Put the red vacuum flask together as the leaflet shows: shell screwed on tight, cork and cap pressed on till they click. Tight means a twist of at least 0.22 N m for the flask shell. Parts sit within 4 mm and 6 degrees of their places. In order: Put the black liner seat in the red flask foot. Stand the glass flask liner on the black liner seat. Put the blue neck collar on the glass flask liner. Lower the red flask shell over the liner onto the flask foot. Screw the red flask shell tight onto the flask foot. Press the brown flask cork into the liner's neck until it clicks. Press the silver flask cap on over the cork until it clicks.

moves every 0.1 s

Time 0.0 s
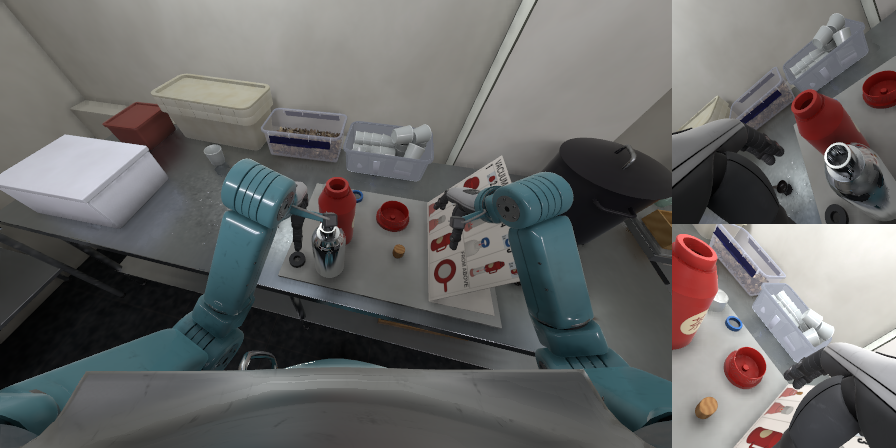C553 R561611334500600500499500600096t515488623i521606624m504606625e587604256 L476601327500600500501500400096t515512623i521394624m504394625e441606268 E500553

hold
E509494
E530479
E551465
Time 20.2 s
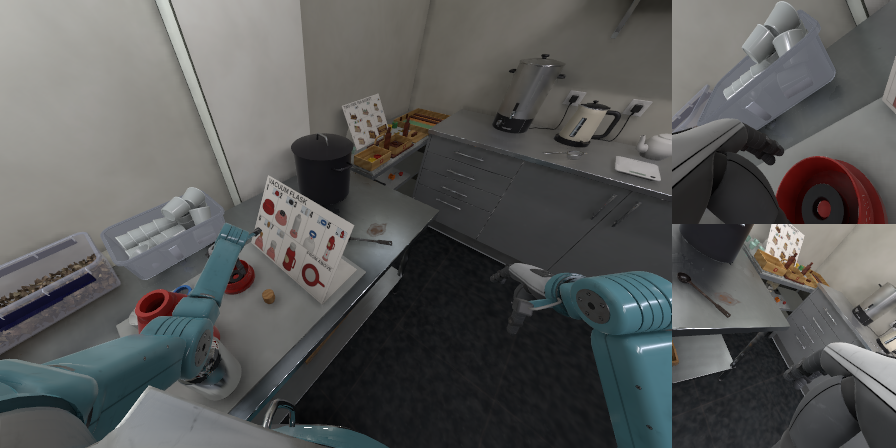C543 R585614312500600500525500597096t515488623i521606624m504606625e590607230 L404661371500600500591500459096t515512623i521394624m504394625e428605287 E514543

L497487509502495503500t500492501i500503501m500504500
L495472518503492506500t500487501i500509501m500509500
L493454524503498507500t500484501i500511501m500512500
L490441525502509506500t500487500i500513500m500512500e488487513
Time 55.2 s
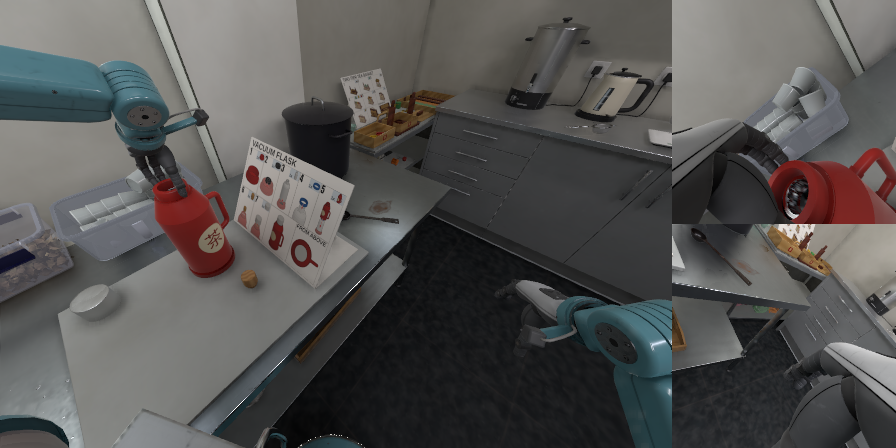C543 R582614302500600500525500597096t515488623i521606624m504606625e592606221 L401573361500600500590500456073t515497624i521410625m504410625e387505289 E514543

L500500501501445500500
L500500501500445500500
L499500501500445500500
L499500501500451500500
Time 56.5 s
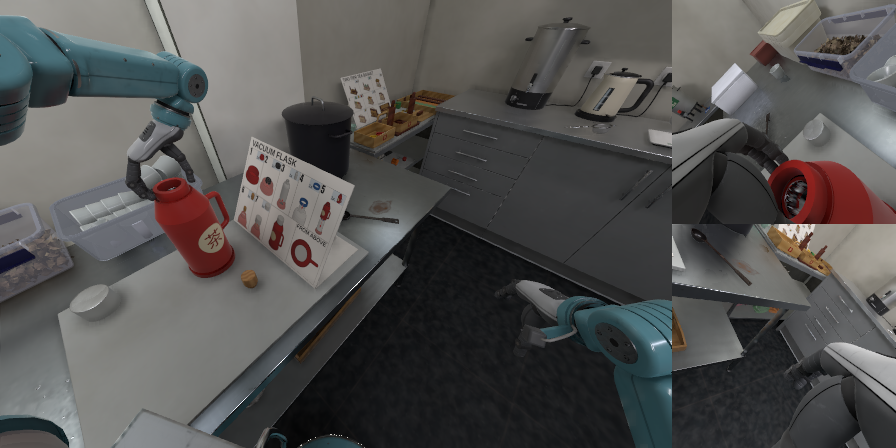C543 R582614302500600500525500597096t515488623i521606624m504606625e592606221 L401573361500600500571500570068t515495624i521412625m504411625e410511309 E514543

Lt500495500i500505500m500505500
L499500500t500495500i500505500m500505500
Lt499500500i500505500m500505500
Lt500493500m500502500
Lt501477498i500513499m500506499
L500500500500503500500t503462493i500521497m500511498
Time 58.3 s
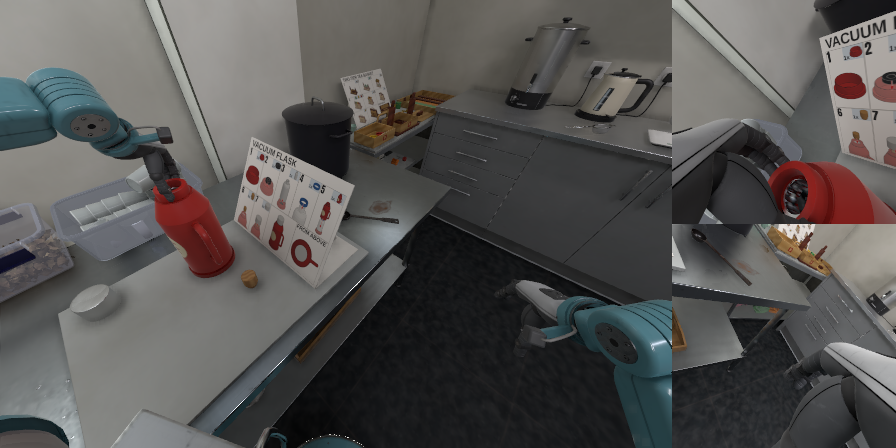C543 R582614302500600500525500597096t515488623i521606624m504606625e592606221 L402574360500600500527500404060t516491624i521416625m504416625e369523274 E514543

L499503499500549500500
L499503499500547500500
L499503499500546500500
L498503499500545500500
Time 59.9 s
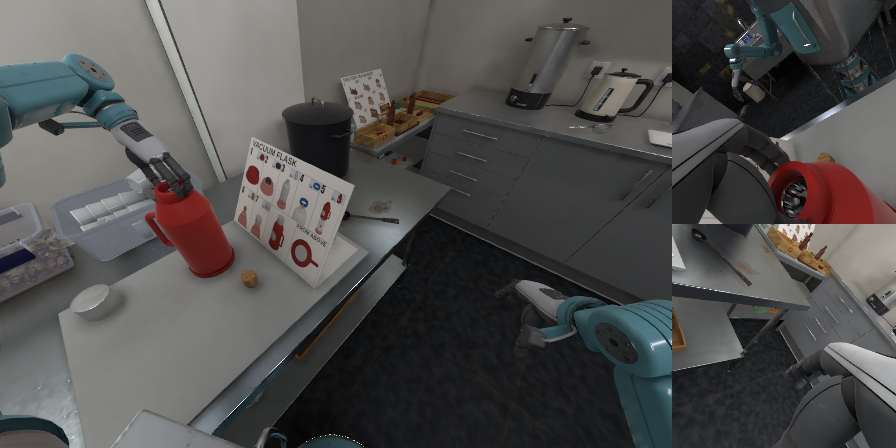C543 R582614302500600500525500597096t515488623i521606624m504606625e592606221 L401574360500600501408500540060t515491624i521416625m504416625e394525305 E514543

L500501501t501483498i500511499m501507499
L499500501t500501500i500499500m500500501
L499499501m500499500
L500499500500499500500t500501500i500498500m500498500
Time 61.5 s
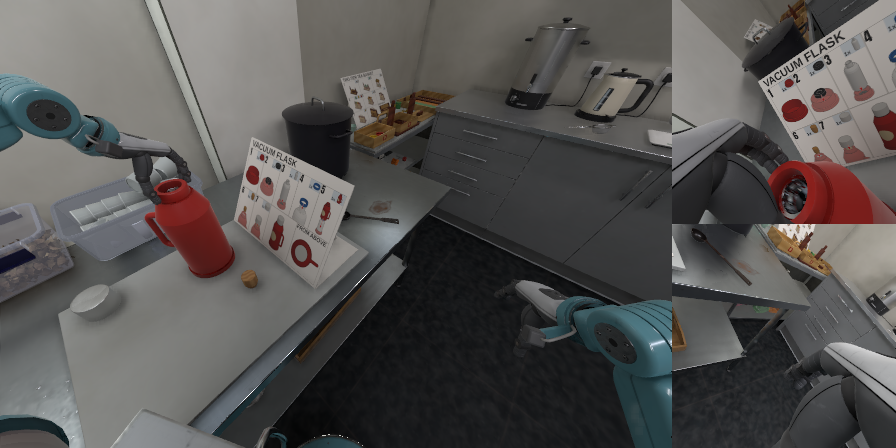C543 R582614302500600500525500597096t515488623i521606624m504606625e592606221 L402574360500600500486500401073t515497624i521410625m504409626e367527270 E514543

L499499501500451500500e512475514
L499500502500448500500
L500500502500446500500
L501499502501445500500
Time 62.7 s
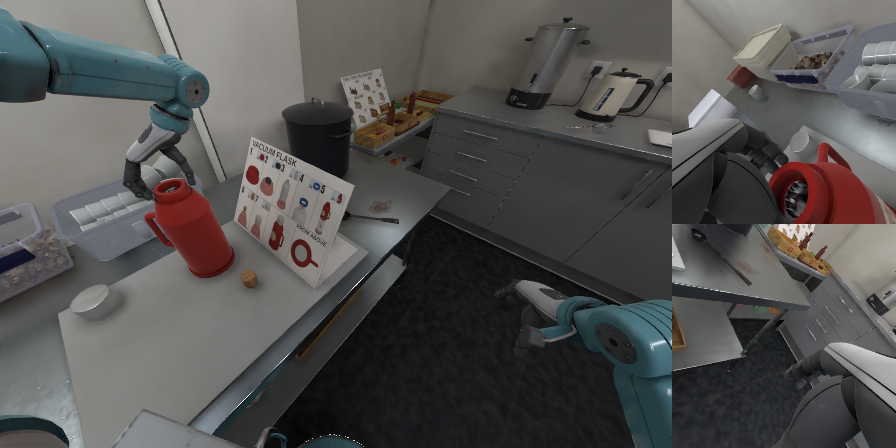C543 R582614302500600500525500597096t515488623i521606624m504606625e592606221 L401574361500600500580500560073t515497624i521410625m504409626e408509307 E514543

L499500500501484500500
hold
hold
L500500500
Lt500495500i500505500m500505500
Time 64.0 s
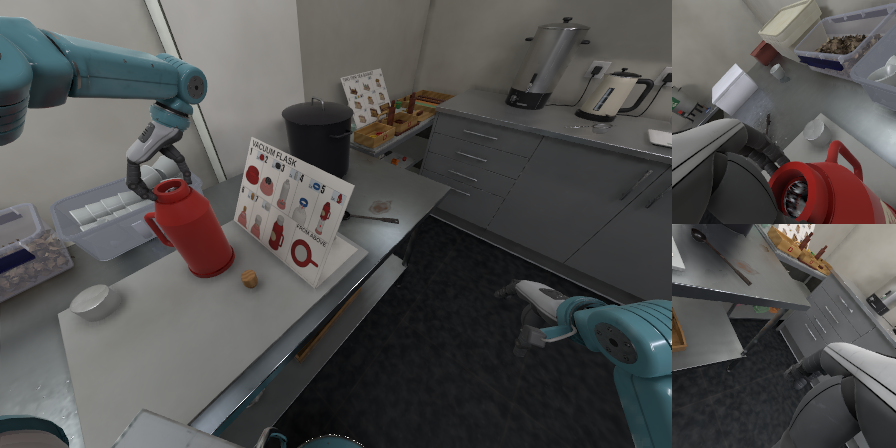C543 R582614302500600500525500597096t515488623i521606624m504606625e592606221 L401574361500600500571500571060t516491624i521416625m504415625e410512309 E514543

L500502500500526500500t504451485i499534492m501519496
L500502499500541500500
L500502499500550500500
L500503500500554500500e464490470
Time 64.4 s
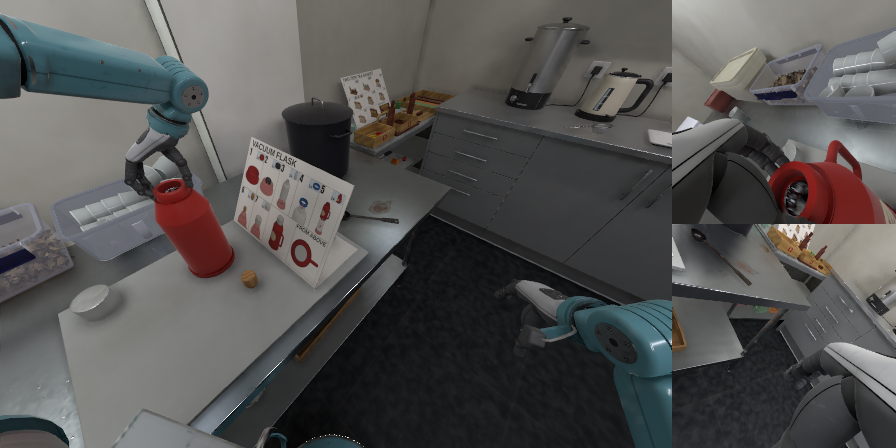C543 R582614302500600500525500597096t515488623i521606624m504606625e592606221 L401574361500600500594500534060t516490625i521416625m504416625e402505301 E514543

L500503500500556500500
L500503499499556500500
L500503499499555500500
L500503499500555500500
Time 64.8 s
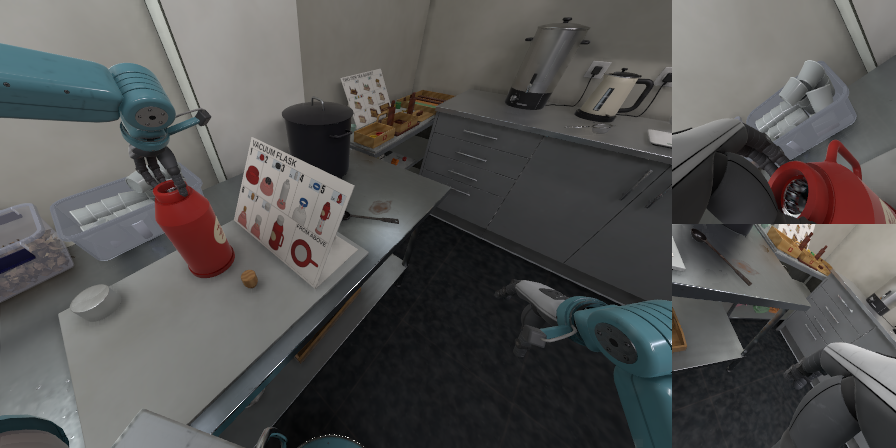C543 R582614302500600500525500597096t515488623i521606624m504606625e592606221 L401574361500600500584500446059t517491625i521416625m504416625e384507287 E514543

L500503498500556500500
L500503498500555500500t502451485
L500504499500552500500
L500504499500549500500
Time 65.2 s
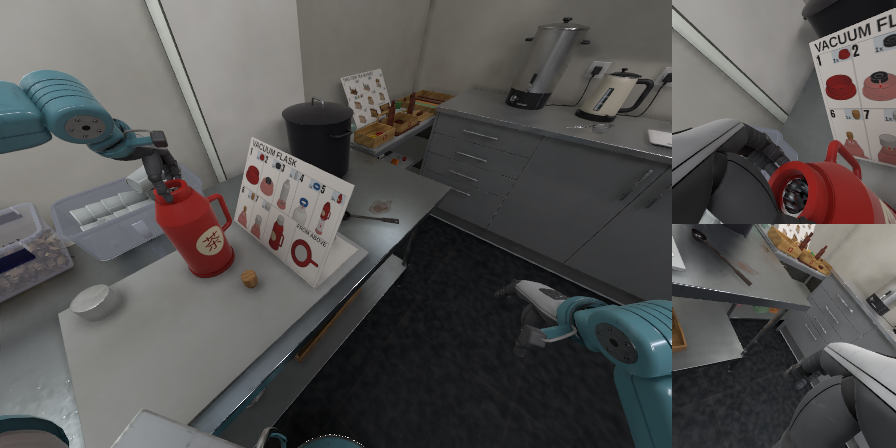C543 R582614302500600500525500597096t515488623i521606624m504606625e592606221 L402574360500600500519500402059t516490625i521416625m504416625e369524273 E514543

L499504499499547500500
L499505499499547500500
L498506498499546500500
L498506499499545500500
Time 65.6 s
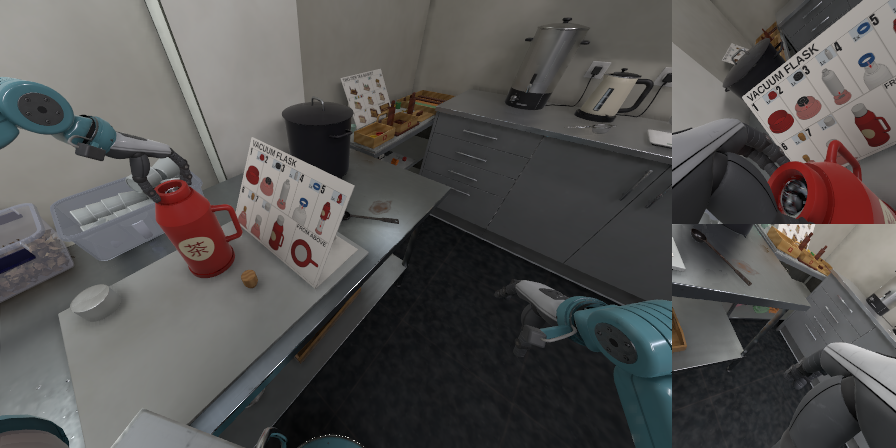C543 R582614302500600500525500597096t515488623i521606624m504606625e592606221 L402574360499600500452499412059t515490625i521416625m504415625e367531272 E514543

L497506499499545500500
L497506499499546499500
L497506500499548500500
L497506500499551500500
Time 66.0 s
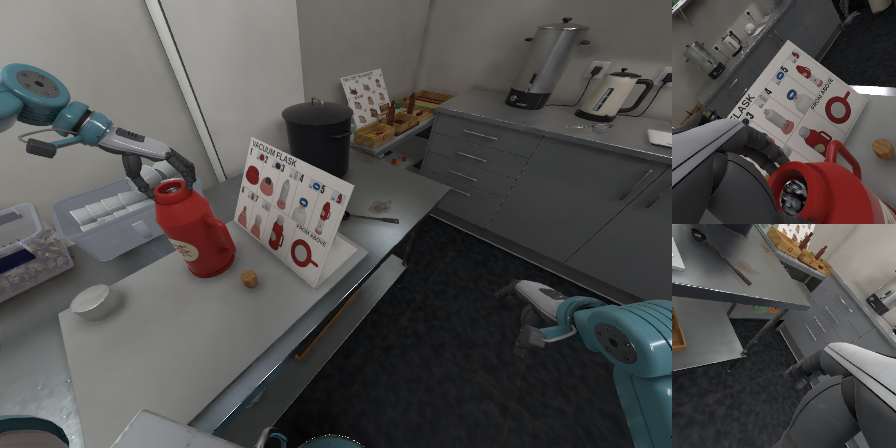C543 R582614302500600500525500597096t515488623i521606624m504606625e592606221 L401574360499600500407499462059t515490625i521416625m504415625e374523283 E514543

L498506500499553500500
L499506500499550500500
L499506500499542500500
L500506500499526499500t497451484
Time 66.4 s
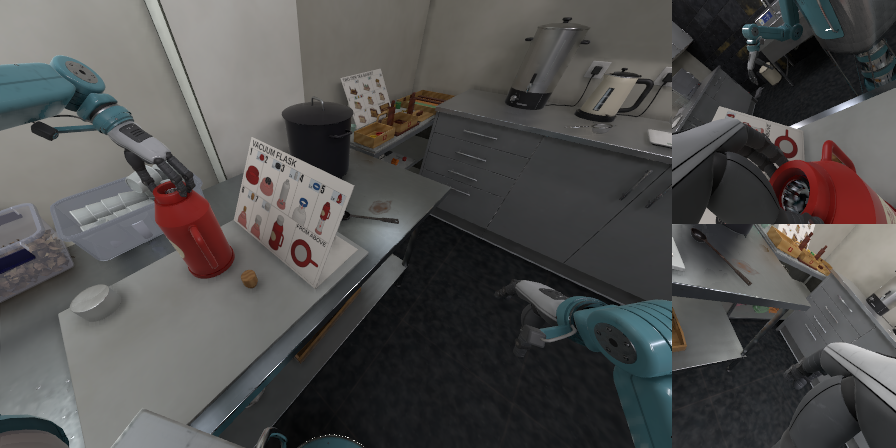C543 R582614302500600500525500597096t515488623i521606624m504606625e592606221 L401575360500600500405500530058t524490625i520416625m502417625e391524303 E514543

L499506499499511500500
L499505499t489451485m503515497
L499505499499503500500
Lt488451484
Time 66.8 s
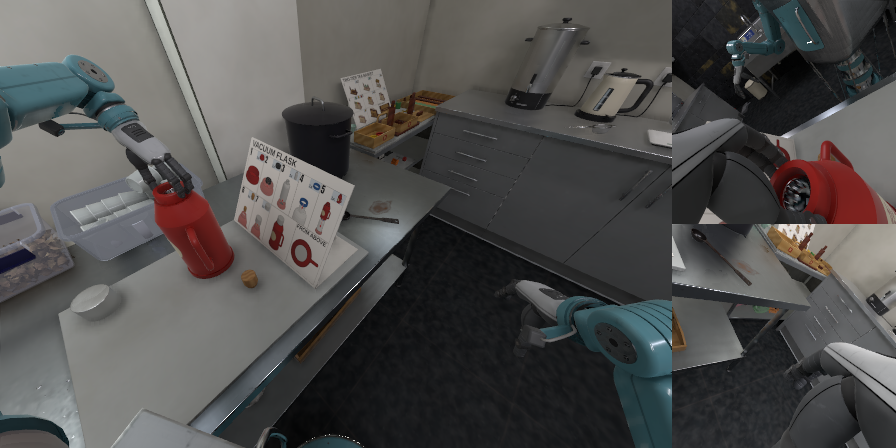C543 R582614302500600500525500597096t515488623i521606624m504606625e592606221 L401575360500600500407500538058t525490624i519416625m503418625e394525305 E514543

hold
Lt492458489i501527495m502513497
L500502500t494484498i501511499m501505499
L499499500t500501500i500499500m500499500
L500498499m500499500
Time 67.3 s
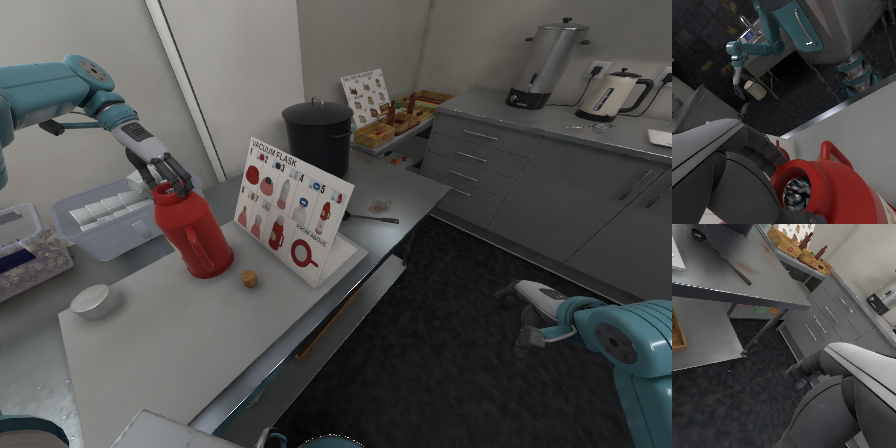C543 R582614302500600500525500597096t515488623i521606624m504606625e592606221 L401574360500600500407500538060t525491624i520415625m502417625e394525305 E514543

L500497499t500502500i500499500m500499500
L500488499500500500500t500501500i500498500m500498500
L501479499500497500500t499504500i500495500m500495500
L507480495500489500500t495508500i500491500m501491500
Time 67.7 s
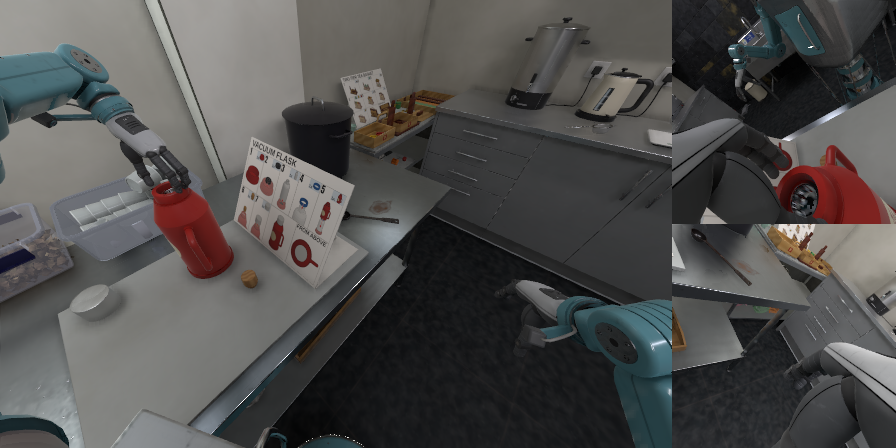C543 R582614302500600500525500597096t515488623i521606624m504606625e592606221 L401571359500600500407500538065t525494624i520413625m502415625e394523305 E514543

L514486489500481500500t493505500i501495500m501495500
L518488485500477500500t493501500i501499500
L523494482500475500500t495498500i501503500m501501500e464500461
L530504479500473500500t497498500i501503500e463514457
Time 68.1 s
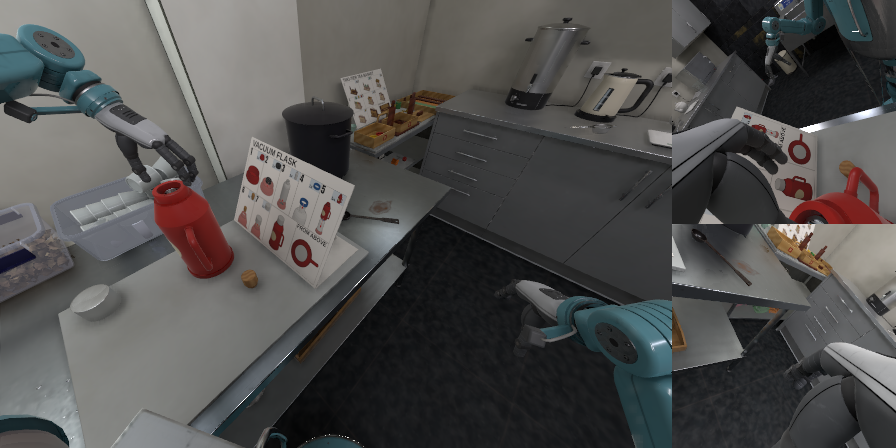C543 R582614302500600500525500597096t515488623i521606624m504606625e592606221 L408565354499600500400499506075t517498624i521408625m503409625e380519289 E514543

L535511475500471499500e466523459
L536523475500467499500t499499500
L536537477500463500500
L532547482500461500500
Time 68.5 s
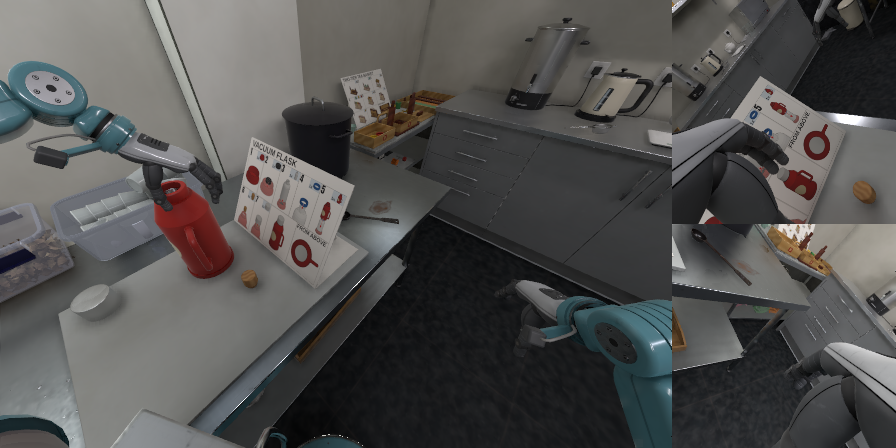C543 R582614302500600500525500597096t515488623i521606624m504606625e592606221 L423575344498600499409498458073t516497624i521410625m504409625e368532274 E514543

L526551487500460499500
L520551491500463499500
L515547495501467499500
L511544497501470500500e505482515
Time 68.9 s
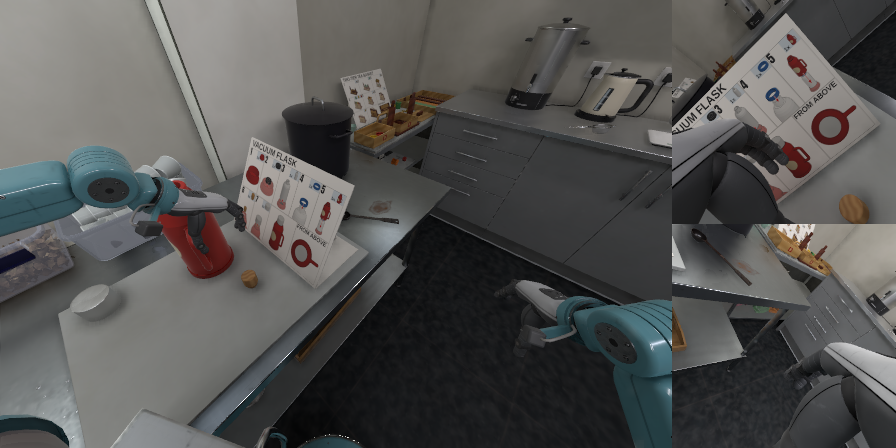C543 R582614302500600500525500597096t515488623i521606624m504606625e592606221 L433595340499600500444499417073t515497624i521410625m504409625e366541271 E514543

L508544498500472500500e513473527
L507544499500473500500e519476536
L507542500500475499500
L506534501501480499500
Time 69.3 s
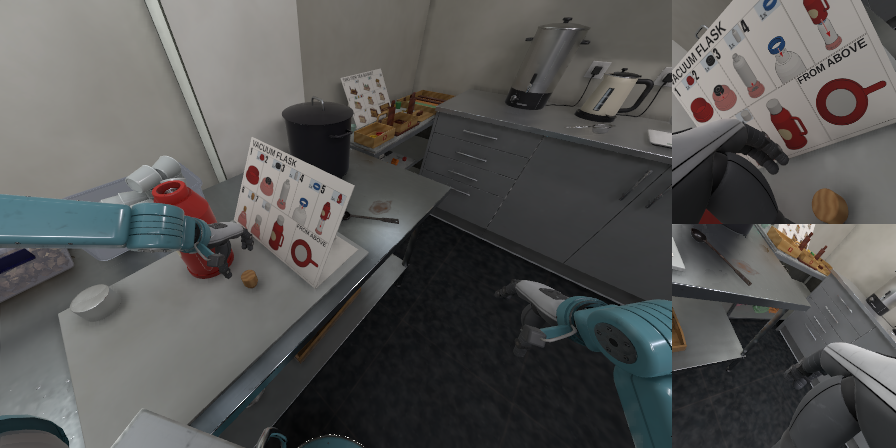C543 R582614302500600500525500597096t515488623i521606624m504606625e592606221 L436614339499600499480499402072t515497624i521410625m504409625e373531285 E514543

L503524501501487499500
L501512500500493499500e508500511
Le503497504
hold
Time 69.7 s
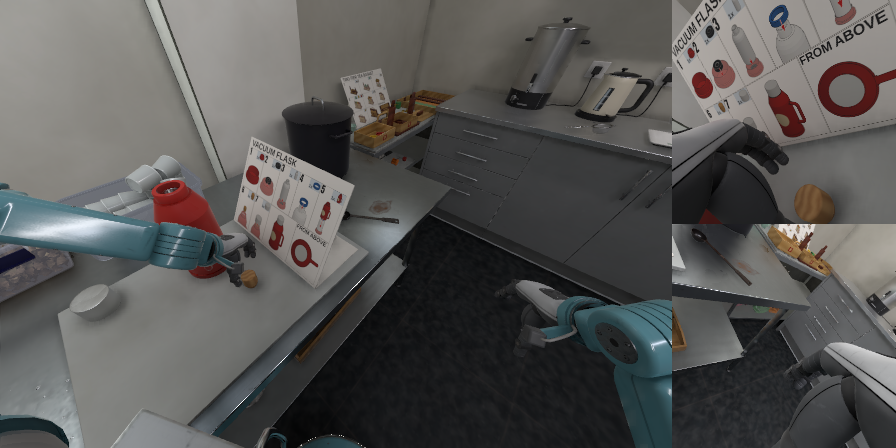C543 R582614302500600500525500597096t515488623i521606624m504606625e592606221 L437620339500600499493499400072t515497624i521410625m504409625e378531291 E514543

hold
L500508501501500501500t500497500i500504500m500503500e507499508
L500516501t500495500i500506500m500505500e511498513
L500519501t500495500i500506500e512500514
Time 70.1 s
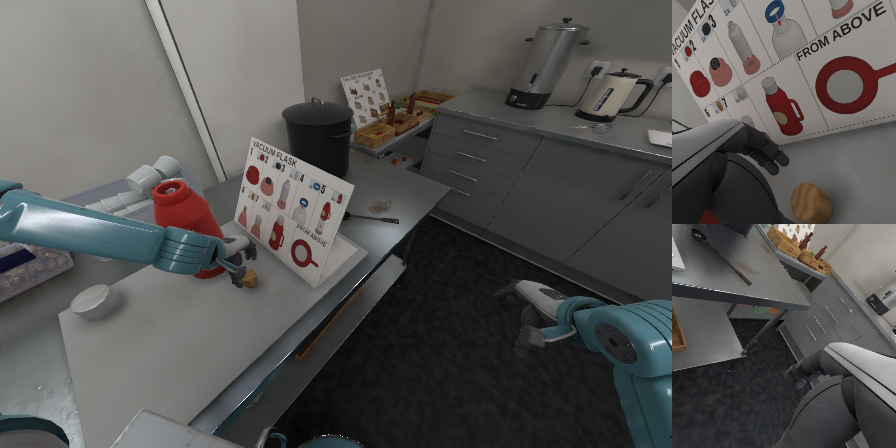C543 R582614302500600500525500597096t515488623i521606624m504606625e592606221 L437623339500600500492500400070t515496624i521412625m504411625e381531295 E514543

L499518500t500495500i500506500m500505500e509503511
L499514500t500495500i500506500m500505500e506505506
L500509500t500495500i500505500m500505500
L501504500t500495500i500505500m500505500
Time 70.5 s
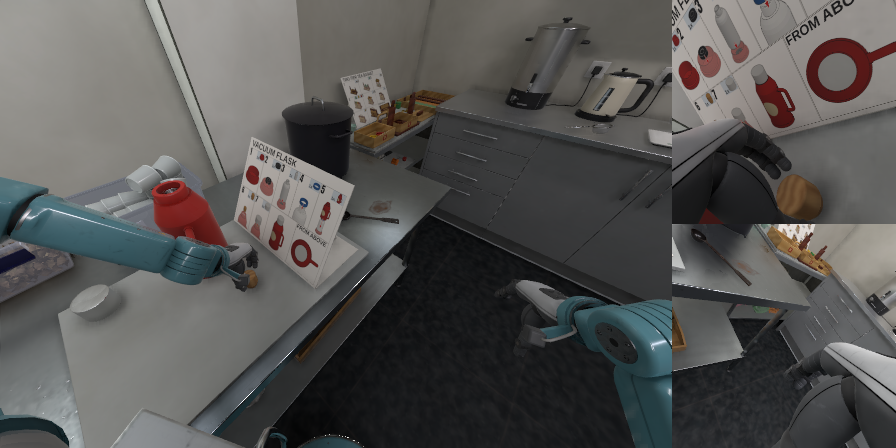C543 R582614302500600500525500597096t515488623i521606624m504606625e592606221 L437630339500600500492500400055t516489624i521420625m504418625e383533298 E514543

L500503500t499496500i500505500m500505500
Lt499496500i500505500m500505500
Lt500496500i500505500m500505500
Lt500496500i500505500m500505500
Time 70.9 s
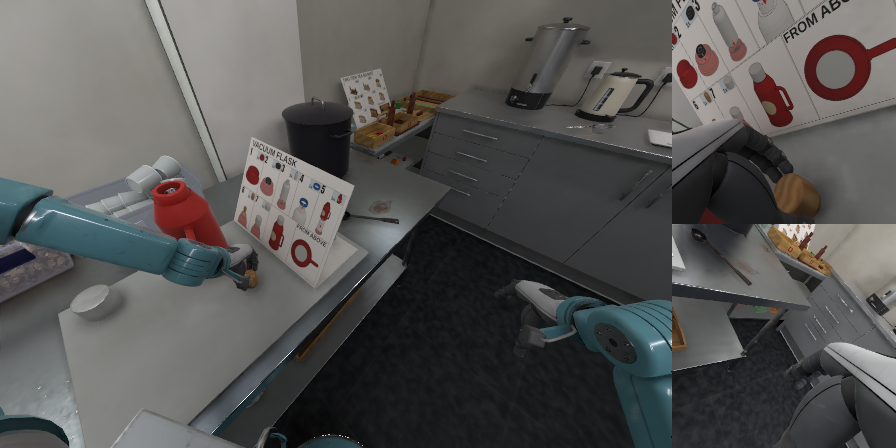C543 R582614302500600500525500597096t515488623i521606624m504606625e592606221 L437631339500600500492500400045t515484624i521426625m504423625e384533298 E514543

Lt500496500i500505500m500505500
Lt500496500i500504500m500505500
Lt500496500i500504500m500505500
Lt500496500i500505500m500505500
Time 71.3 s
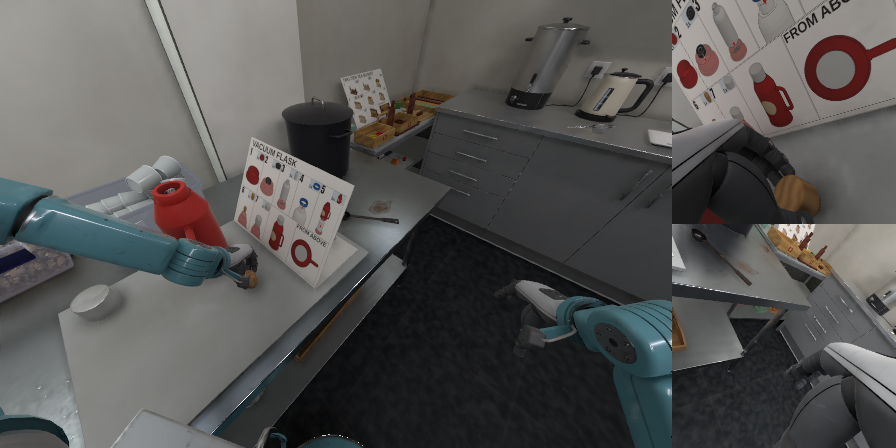C543 R582614302500600500525500597096t515488623i521606624m504606625e592606221 L437631339500600500492500400036t515481624i521430625m504429626e384533298 E514543

Lt500495500i500502500m500505500
Lt500501500i500499500m500506500
L500498500t500495499i500503499m500502499
L500489500t501487497i500509498m500503498
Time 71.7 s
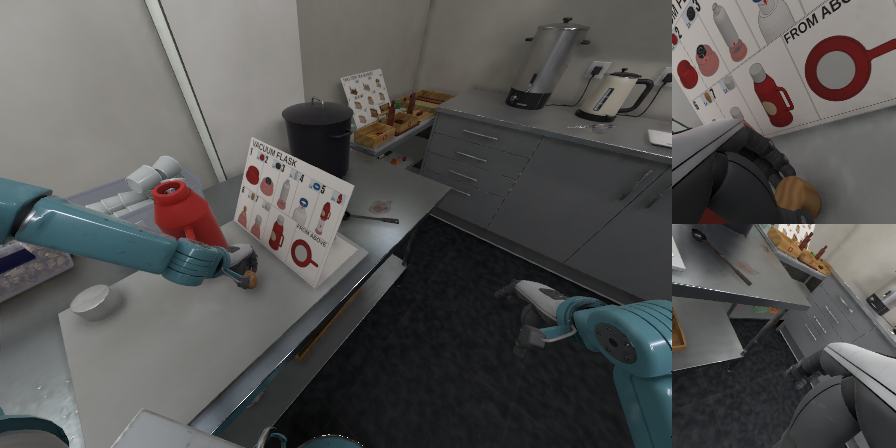C543 R582614302500600500525500597096t515488623i521606624m504606625e592606221 L437630339500600500492500400033t515481625i521432625m504433626e383533298 E514543

L499477500t501483497i499510498m500503498
L497460502t501485497i499508498
L494448504t501485497i499509498m500505498
L492442506t501485497i500510497m501506498
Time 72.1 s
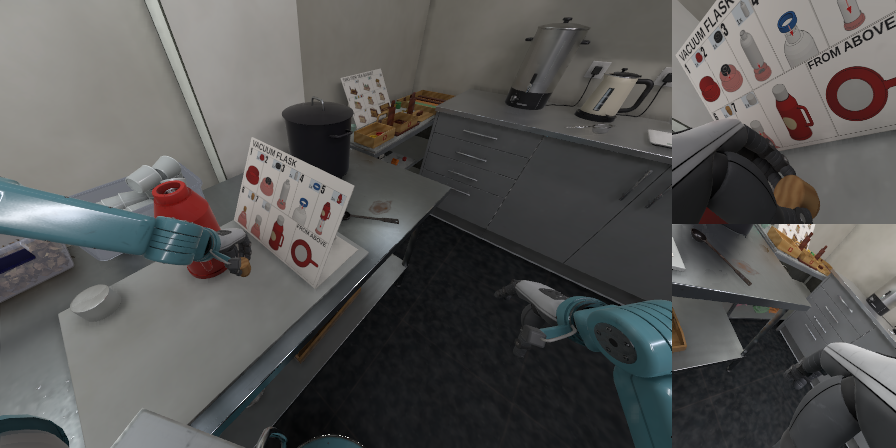C543 R582614302500600500525500597096t515488623i521606624m504606625e592606221 L435614340500600501493501400030t515478624i521433625m504432625e378526290 E514543

L490441508t501483496i500512497
L488441509t501481495i500513496m501507498e492475472
L487441510t501480495e494477474
L485441511e495480475
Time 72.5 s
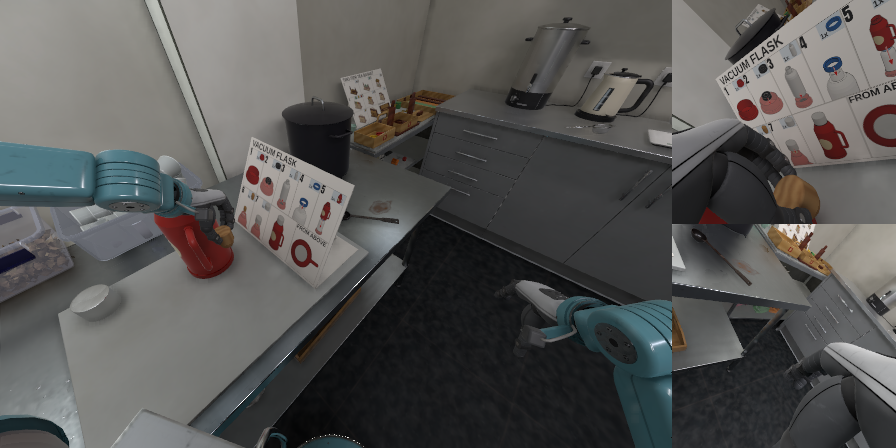C543 R582614302500600500525500597096t515488623i521606624m504606625e592606221 L431592343500600500492500400030t515478624i522433625m504432625e373516277 E514543

L482442512
L478444514
L474448516
L466457519
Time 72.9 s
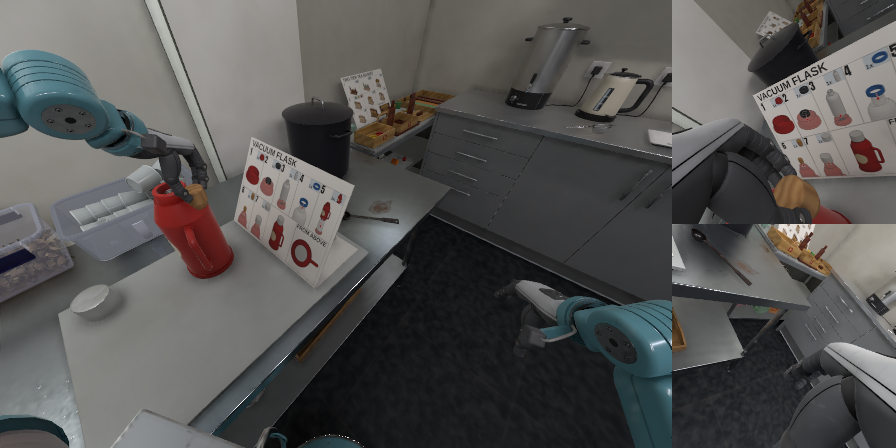C543 R582614302500600500525500597096t515488623i521606624m504606625e592606221 L421565350500600500493500400030t515478624i522433625m504432625e372510269 E514543

L458467521
L457483521
L463498518
L477510511
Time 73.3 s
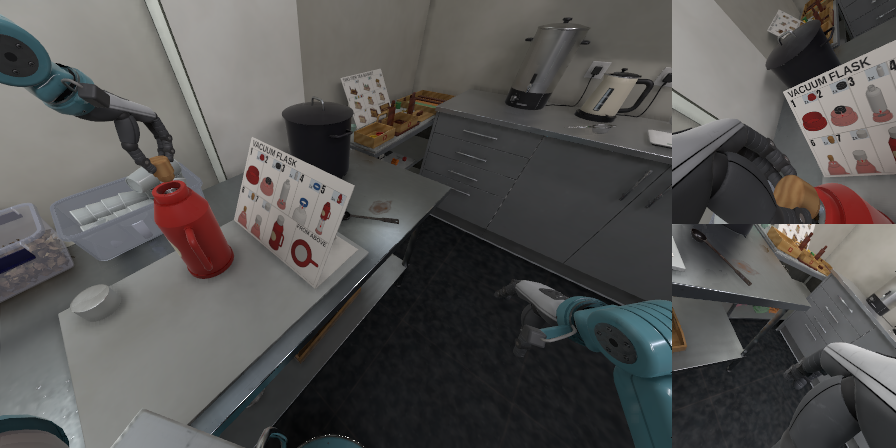C543 R582614302500600500525500597096t515488623i521606624m504606625e592606221 L404557358500600500492500400030t515478624i522433625m504432625e371514268 E514543

L490515504
L498511501
L500504500
hold
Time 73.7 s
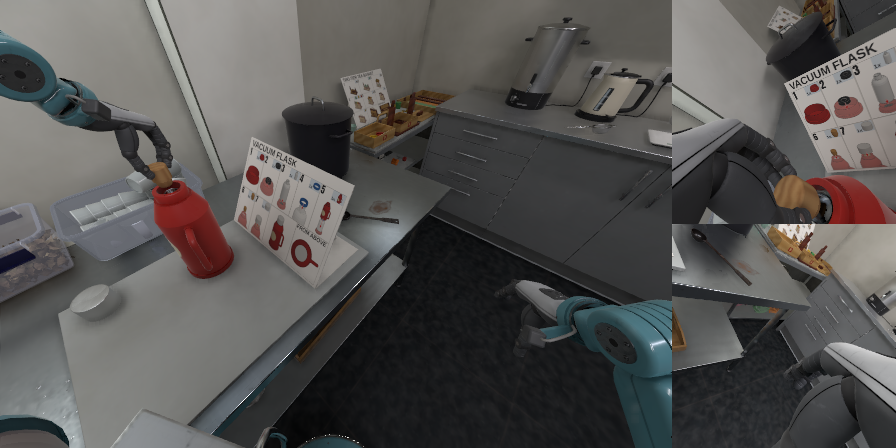C543 R582614302500600500525500597096t515488623i521606624m504606625e592606221 L401561359500600500492500400030t515478624i522433625m504432625e370516269 E514543

hold
L500502502499500499500
L499505503498500498500t503480495
L499510502
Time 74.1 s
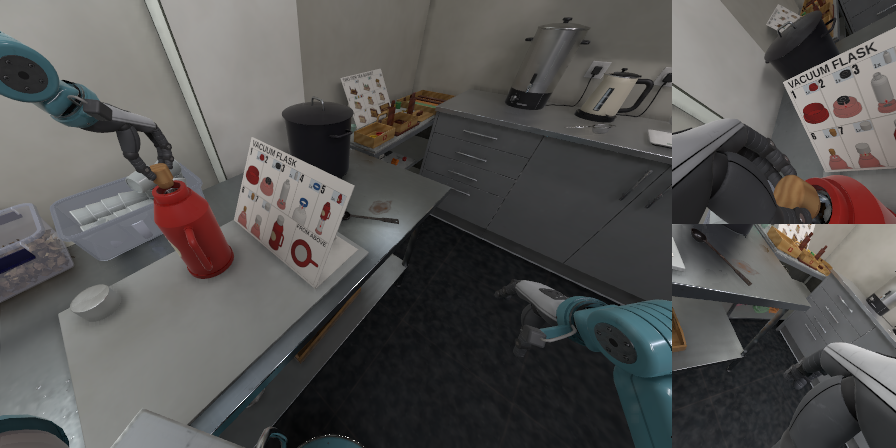C543 R582614302500600500525500597096t515488623i521606624m504606625e592606221 L401562360501600499492499400030t515478624i522433625m504432625e370516270 E514543

L500515500
L500518500
L500517500
L500512500
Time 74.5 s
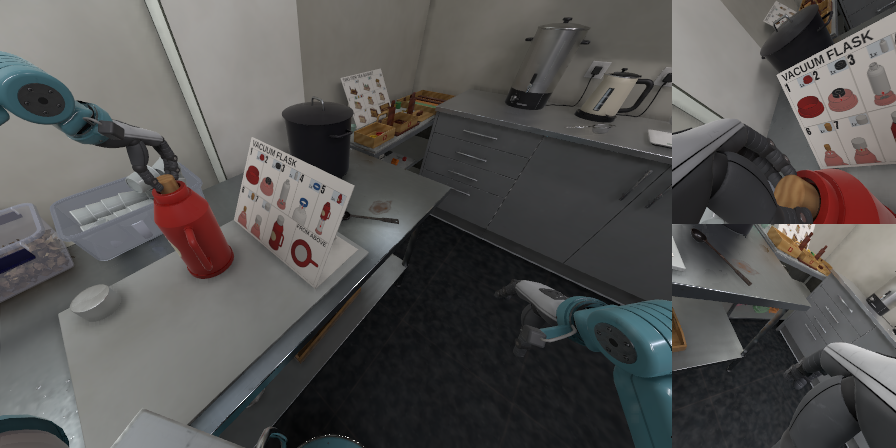C543 R582614302500600500525500597096t515488623i521606624m504606625e592606221 L401570360501600498492498400030t516478624i522433625m504433625e369520270 E514543

L500507500
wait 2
L500500500t501485497i499510498m500505498
L500499500t500495499i499503499m500502499
Lt500501500i500499500m500499500
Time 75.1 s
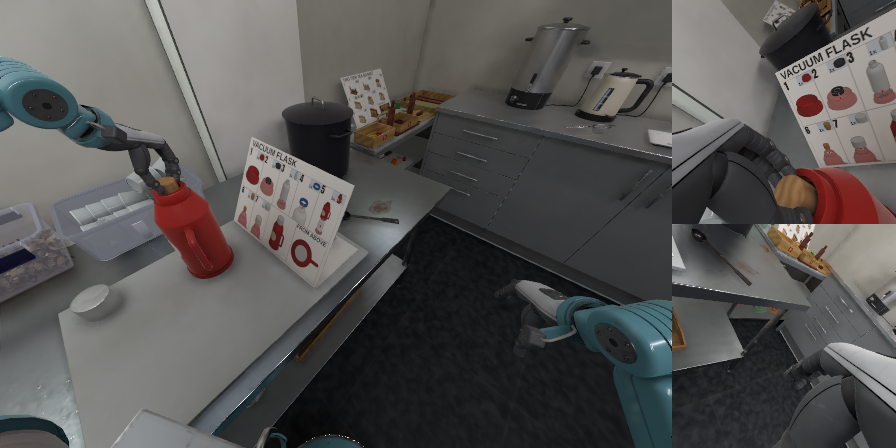C543 R582614302500600500525500597096t515488623i521606624m504606625e592606221 L401570360501600498492498400030t516478624i522433625m504432625e369520270 E514543

L500496500t500501500i500499500m500499500
L500486500t500502500i500498500m500498500
L500478501t500502500i500498500m500498500
L499483510t500505500i500493500m500493500
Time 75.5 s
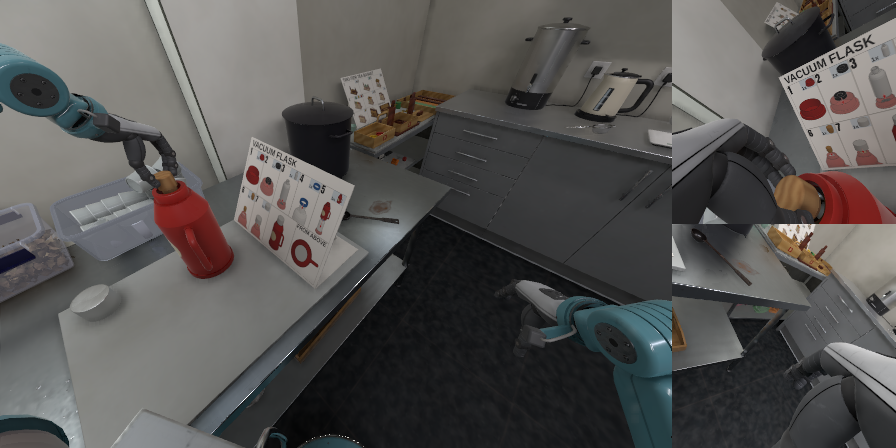C543 R582614302500600500525500597096t515488623i521606624m504606625e592606221 L401565360501600498493499400035t516481624i522431625m504430625e369518270 E514543

L499494518501500501500t500505500i500492500m500492500
L500504519t500502500m500494500
L500508515501500501500i499497500
L499510508
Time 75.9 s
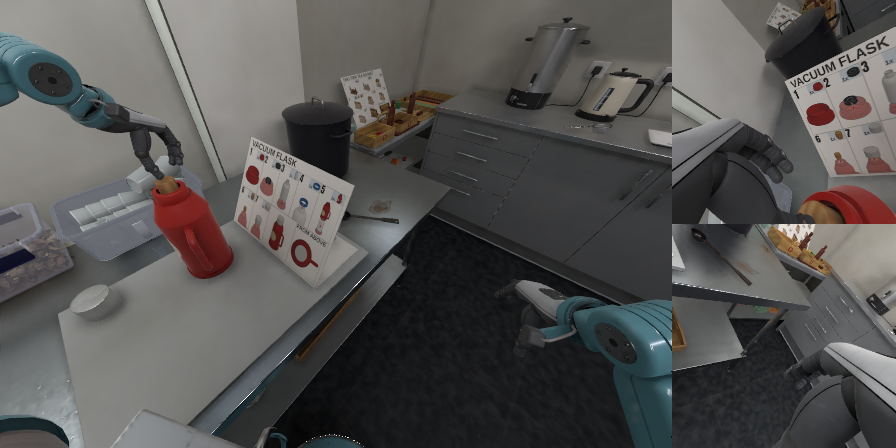C543 R582614302500600500525500597096t515488623i521606624m504606625e592606221 L401565367500600499492499400046t515484624i522423625m504423626e373514275 E514543

L499511502501500500500
L500511500
L499516500
L498519500t500499500
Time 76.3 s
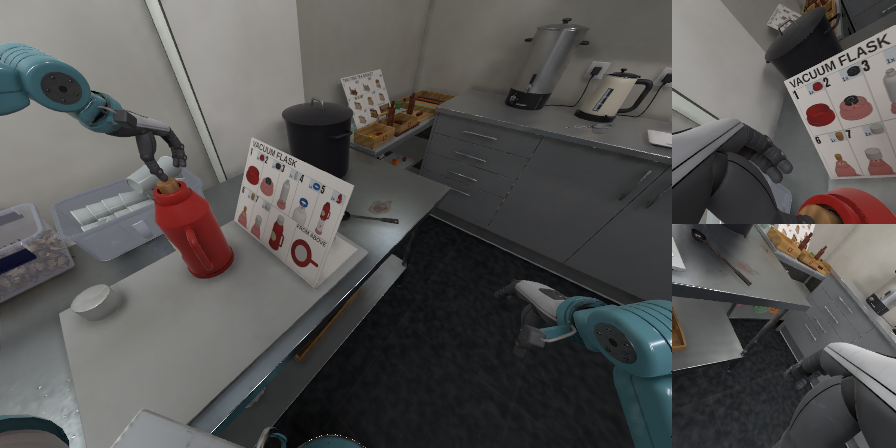C543 R582614302500600500525500597096t515488623i521606624m504606625e592606221 L401567369500600501492501400047t515485624i521423625m504423626e373514277 E514543

L497523500
L497523500t501498501
L496521500
L498502503500500500500m500499500
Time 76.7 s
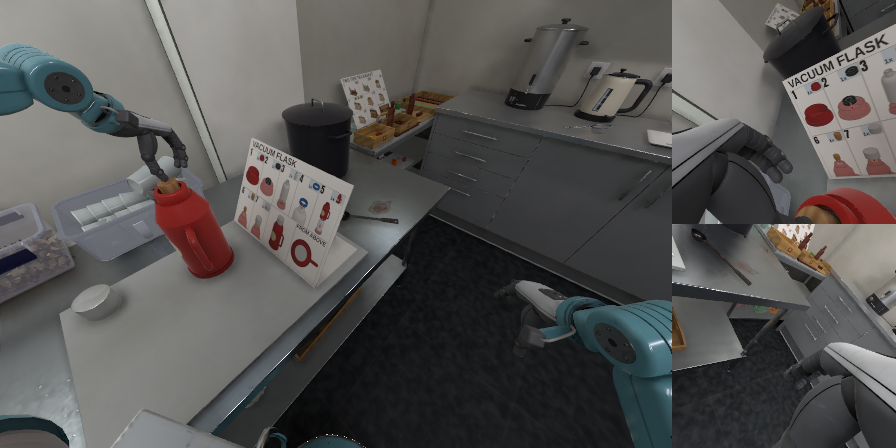C543 R582614302500600500525500597096t515488623i521606624m504606625e592607221 L401567369500600499492499400047t513485624i521423625m504423626e374514278 E514543

Lt503499502
hold
Lt501498500
hold
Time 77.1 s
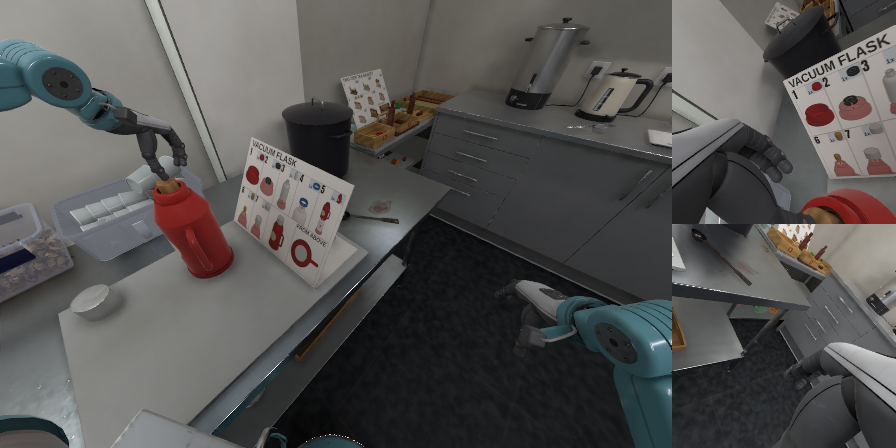C543 R582614302500600500525500597096t515488623i521606624m504606625e592606221 L402566369500600499492499400047t515484625i521423625m504422626e374514277 E514543

L499502501t501501500i500498500m500499500
L499494500t501507500i500493500m500493500
L497486498t501514499i500487500m500488500
L487488491t500518499i500483500m500484500
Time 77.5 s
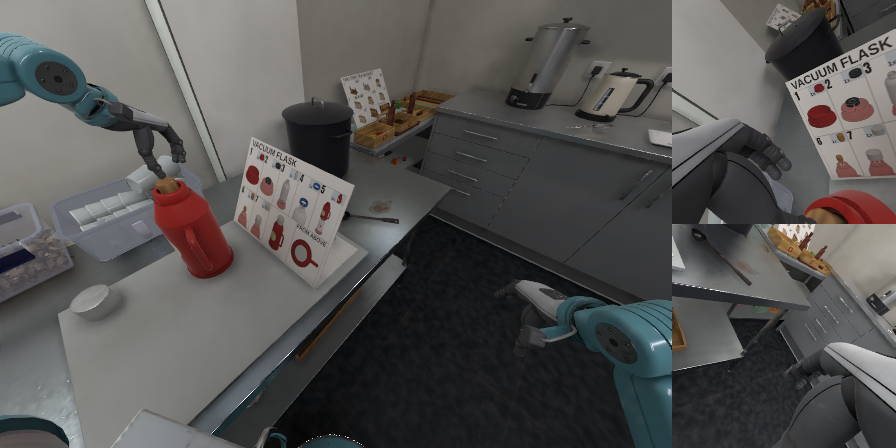C543 R582614302500600500525500597096t515488623i521606624m504606625e592606221 L401564368500600500492500400059t516490625i521416626m504416626e374513276 E514543

L477499483t499518499i500484500m500483499
L477507483t499511500i500489500
L482510487m500494500e485537488
L486510489m500498500e489533491
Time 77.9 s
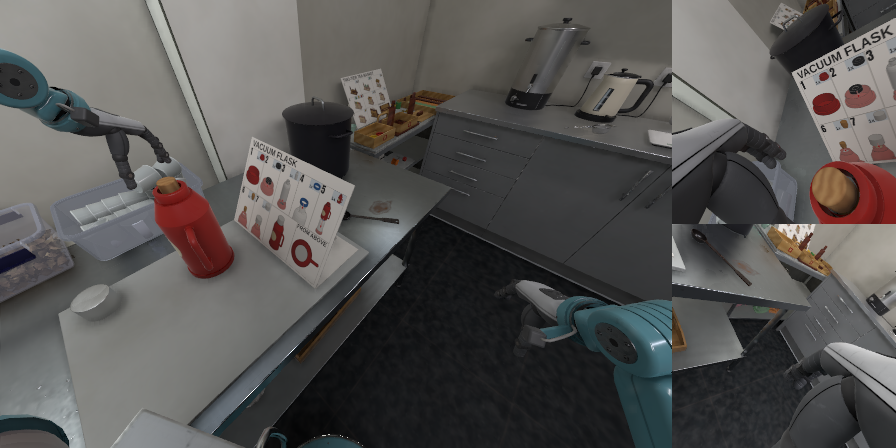C543 R582614302500600500525500597096t515488623i521606624m504606625e592606221 L392565362501600500492500400093t515507624i521399626m504400625e367526270 E514543

L487510490500500500500e493517489
L487509490
L486508489
L481517484
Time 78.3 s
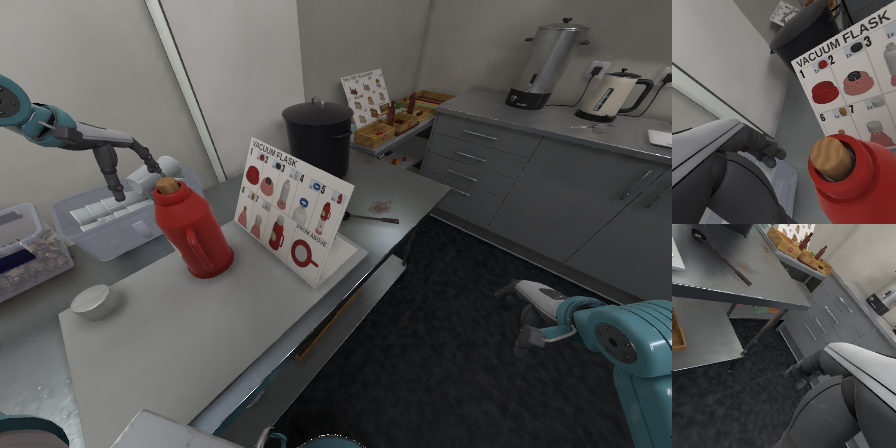C543 R582614302500600500525500597096t515488623i521606624m504606625e592606221 L387569358501600501492501400093t515507625i521399626m504399625e365527264 E514543

L472528476500499500500
L466536470500498500500
L465542468
L465545469
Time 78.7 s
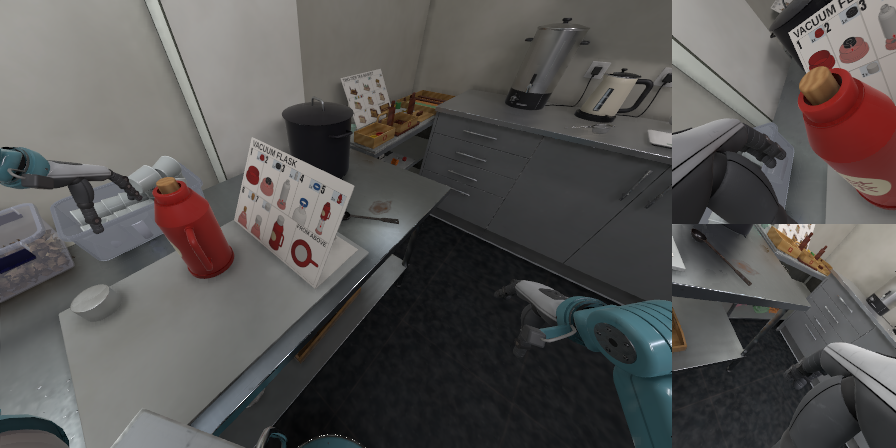C543 R582614302500600500525500597096t515488623i521606624m504606625e592606221 L374583346501600501493501400093t515507625i521399626m504399625e365519252 E514543

L464545470
L463545469
L463545469
L464544471
